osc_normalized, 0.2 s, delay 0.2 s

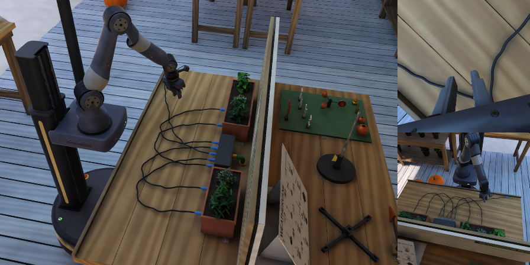R 392 295 86, 12 22 -97, 87 -49 0, 24. Base. Camera 781 -1210 1222, -13 73 -67, 98 20 3

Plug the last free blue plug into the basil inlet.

[-0.147, 0.247, -0.009, 0.006, -0.004, 0.190, 0.56, 0.000, 0.000, 0.000]
